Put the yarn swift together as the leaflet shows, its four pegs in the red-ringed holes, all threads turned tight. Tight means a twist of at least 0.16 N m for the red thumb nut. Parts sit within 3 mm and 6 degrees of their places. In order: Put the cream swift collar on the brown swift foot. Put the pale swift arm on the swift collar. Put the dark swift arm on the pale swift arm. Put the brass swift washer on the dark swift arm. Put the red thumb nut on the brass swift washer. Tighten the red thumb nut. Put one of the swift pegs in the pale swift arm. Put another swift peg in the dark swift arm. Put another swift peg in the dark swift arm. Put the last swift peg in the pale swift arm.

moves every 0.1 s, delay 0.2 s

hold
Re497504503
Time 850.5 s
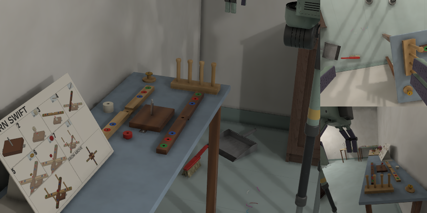C526 R574650781500600500448500415120e658619798

Re494512508
hold
Re496506504
hold
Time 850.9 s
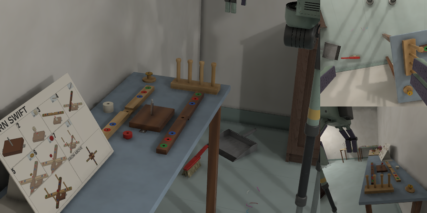C526 R574650781500600500448500415120e657621799

hold
hold
B500502501
B500507504
B501514508
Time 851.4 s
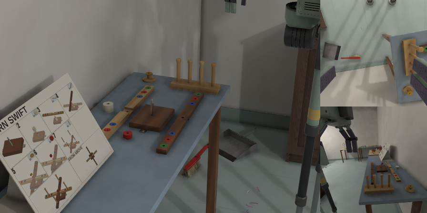C526 R574650781500600500448500415120e656623800

B502522512
B502529516
B502535519
B502538521
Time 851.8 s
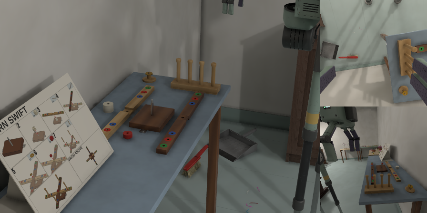C526 R569650774500600500450500414120e650623795

B502539522
B502538522
B502535520
B502530517
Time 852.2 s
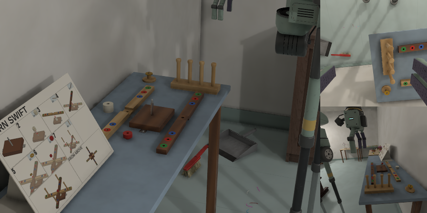C526 R556650754500600500455500411120e635623780

B502525514
B501518510
B500510505
hold
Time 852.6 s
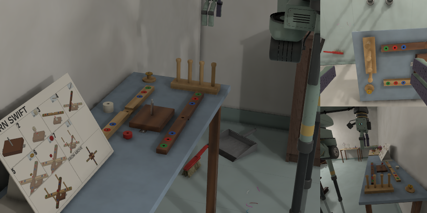C526 R544650735500600500460500408120e621622765

hold
hold
hold
hold
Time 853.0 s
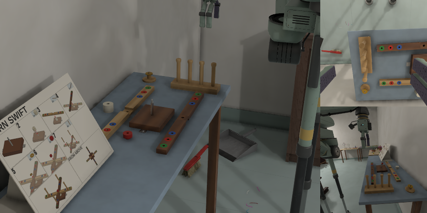C526 R543650733500600500461500408120e621623764

R491505497500504500460
R481511493500509500460
R469518489500513500460
R461523487500517500460
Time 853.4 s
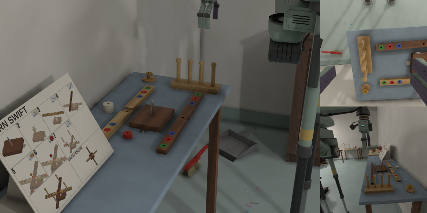C526 R539652732500600500455500411114e618621764

R458526485500519500460e460495500
R457526484500520501462e455504502
R456526484500520501500e454507501
R455526484500519501500e452512500
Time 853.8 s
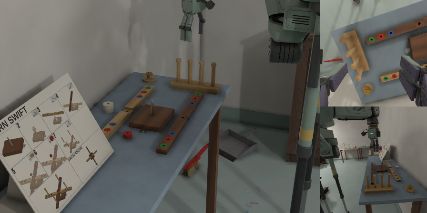C526 R522663726501600500433500426080e601619764

R456526484500519501500e455513498
R456527484500520501500
R456526484500520501500
R456526484500520501500e455519491
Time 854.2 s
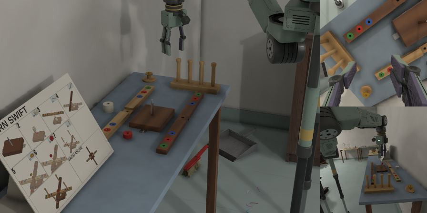C526 R505673720501600500416501445060e586622764

R456527484500520501500e455524490
R456528484500519501500
R457526485501519501500
R457526484500520501500
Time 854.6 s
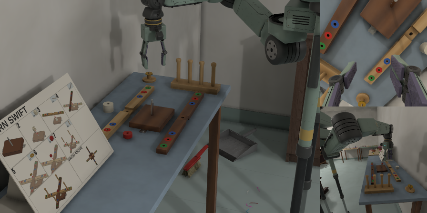C526 R484686713501600500403501475060e562630758

R456527484500520501500
R456527485500519501500
R457527485500519501500
R457528485500519501500
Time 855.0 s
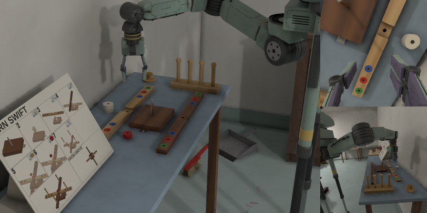C526 R465697706501600500400501504060e545635748

R458528485501519501500
R463526486501517501500
R475520491500511502500
R486515495500506502500
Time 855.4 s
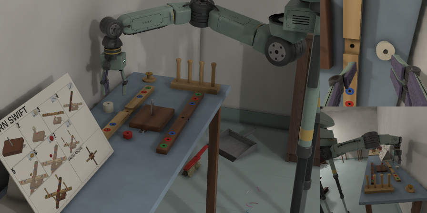C526 R450707701501600500404501528060e534641737

R495508499500503501500
hold
hold
R500500500
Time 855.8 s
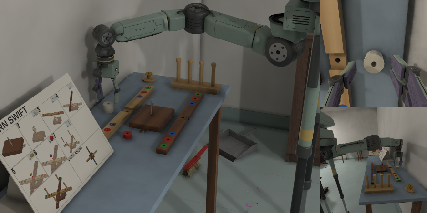C526 R444713699500600500407500537060e529645731

R499501500
R500509500
R501518500
R500520500
R500515500
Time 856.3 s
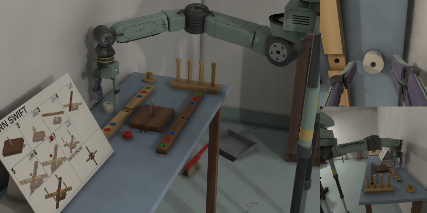C526 R444714699500600500407500536060e529646731

R500508499
R500503500
hold
hold
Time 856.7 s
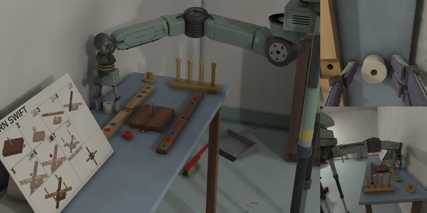C526 R444721699500600500407500536060e528649732

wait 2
R500500500500500500460
R500500500500500500460
R500500500500500500460
R500500500500500500460
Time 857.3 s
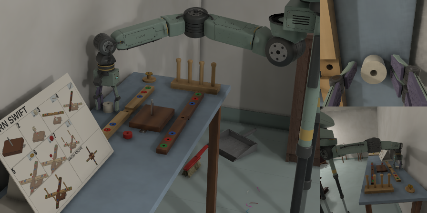C526 R444721699500600500407500536057e528650732

R500500500500500500460
R500500500500500500462
hold
hold
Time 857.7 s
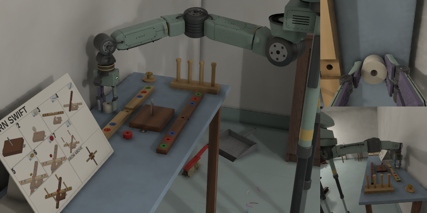C526 R444721699500600500407500536038e528650732

R500495500
R500487500
R502475499
R504462498
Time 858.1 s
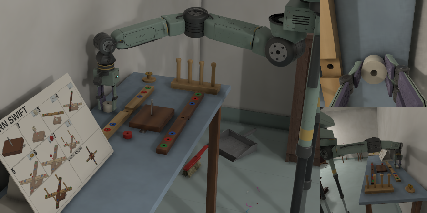C526 R444718699500600500407500536037e528648732

R509454497500499500500
R517453495
R525460492500499499500
R534468489500499499500
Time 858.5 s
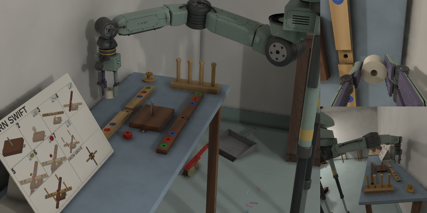C526 R448701698499600500407499536037e532639734

R541479486
R545488485500499499500
R546496485
R547501484499499499500
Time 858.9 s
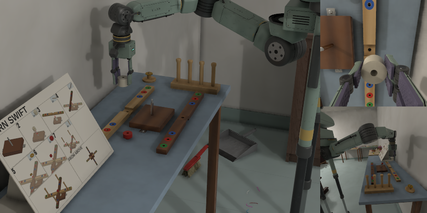C526 R465690692499600501406499534037e541630741

R546503484499498499500
R540505487
R531507490e508509511
R517509494e501517509
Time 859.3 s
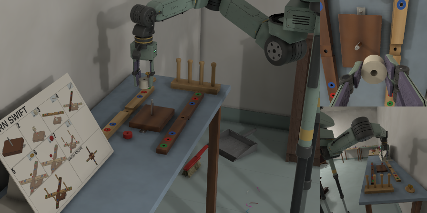C526 R482691686499600500405499532037e548627747

R507509497e498515505
hold
hold
hold
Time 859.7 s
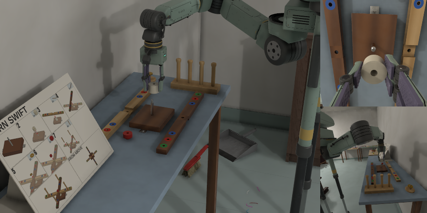C526 R489694684500600500405500532037e550632751

R498502493
R496505487
R496507487
R497507490
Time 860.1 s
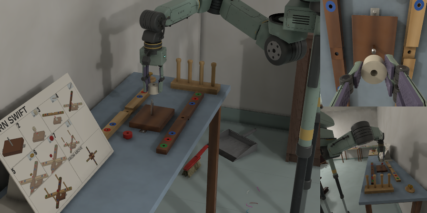C526 R488695681500600500405500532037e548632749

R498507495
R499508498
R500509500
R500510500
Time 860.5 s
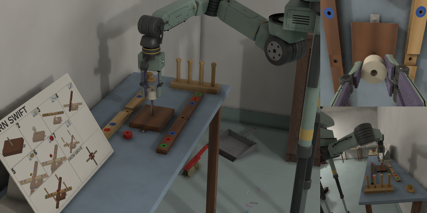C526 R487698679500600500405500533037e545634747

R500514500
R500518500
R500520500
R500521500
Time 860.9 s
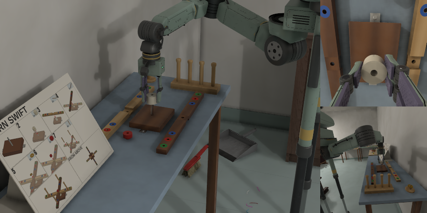C526 R487704679500600500405500532037e545636748

R500521500
R500520500
R500514500
R500507500
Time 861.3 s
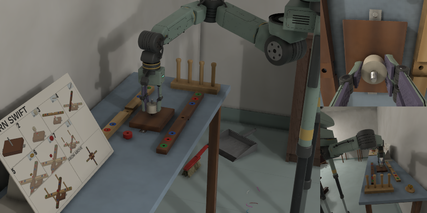C526 R487713679500600500405500532037e544641748

hold
hold
hold
R500500500500500500517
hold
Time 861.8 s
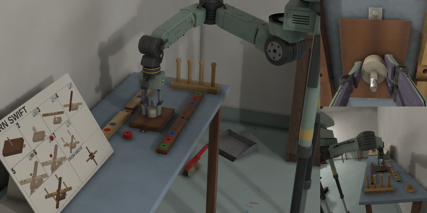C526 R487715679500600500405500532037e543642748

hold
hold
hold
hold
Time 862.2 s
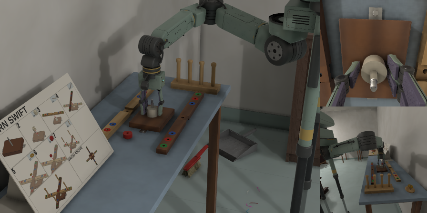C526 R487715679500600500405500532054e543642748

R500495500
R500485500
R498471501
R495457503
